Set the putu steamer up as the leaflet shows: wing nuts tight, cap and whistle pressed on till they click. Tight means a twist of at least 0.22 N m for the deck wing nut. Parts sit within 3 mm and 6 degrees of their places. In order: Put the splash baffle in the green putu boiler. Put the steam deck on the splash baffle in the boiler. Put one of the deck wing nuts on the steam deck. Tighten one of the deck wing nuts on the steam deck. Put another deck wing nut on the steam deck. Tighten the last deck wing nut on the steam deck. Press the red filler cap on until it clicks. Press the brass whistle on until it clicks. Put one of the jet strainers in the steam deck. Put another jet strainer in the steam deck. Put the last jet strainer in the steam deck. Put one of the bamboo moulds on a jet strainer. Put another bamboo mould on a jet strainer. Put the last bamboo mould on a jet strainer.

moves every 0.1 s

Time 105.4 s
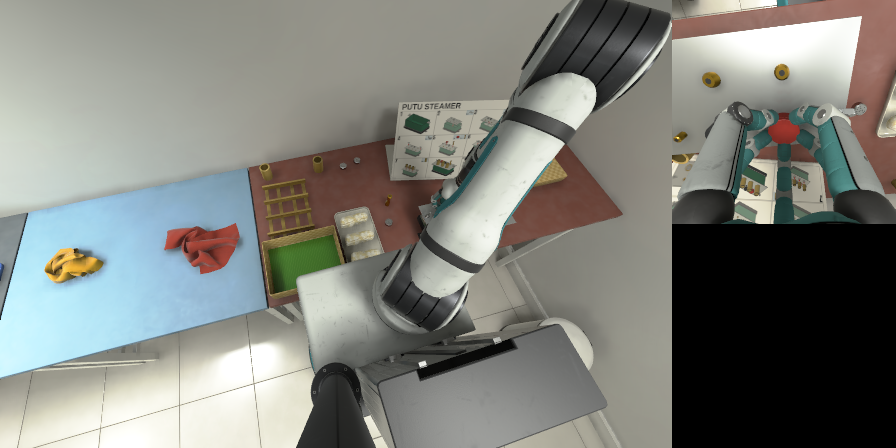C564 R593700362498600500429499571031t500476646i523492646m514519646r486519646l477493646e569546325

R500497499
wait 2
R500498499t500512494i483506491m489485491r510486491l518505491
R500499499t500501500i499500500m500499500r500499500l501500500
R500500499t500499500i501500500m500501500r500501500l499500500
R500501499
Rt500500499i500500499m500500499r500500499l500500499
Rt500499499i500500499r499500499l500500499
Rt500495500i504499500m503504500r497503500l495498500
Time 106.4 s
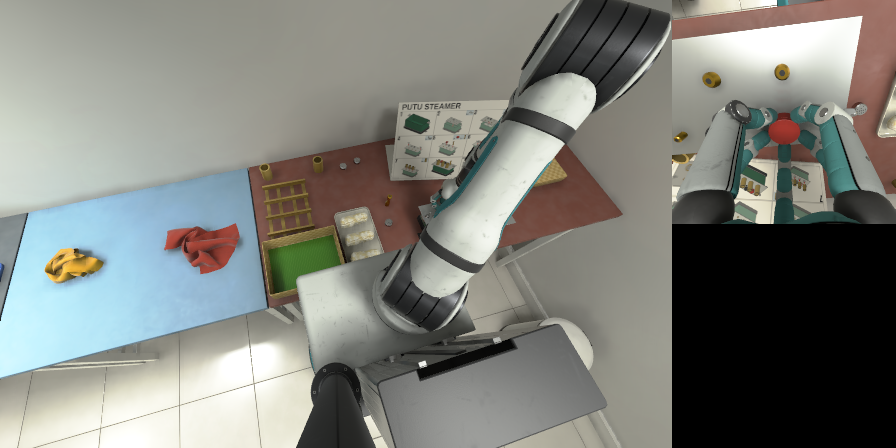C564 R593700362499600500429499571037t500473646i526491646m516521646r485521646l475493646e569546325

Rt500491500i508498500m505507500r494507500l491496500
Rt500493500m505507500
Rt500497500i504499500m503504500r497504500l496498500
R500498499t500501500i498501500m499499500r501499500l502500500
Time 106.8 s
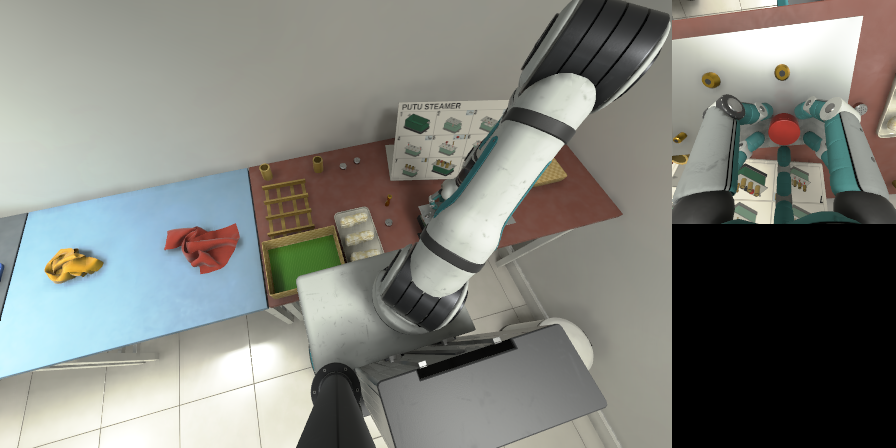C564 R593700362499600500429499571052t500465646i533490646m520528646r480528646l467489646e569546325

R500491499t500504500i496501500m497497500l504501500
R498484500i496501500r502497500
R493480502500499500500t500504500i496501500m498497500r502497500l504501500
R486479505500498500500t500503500m498497500l503501500
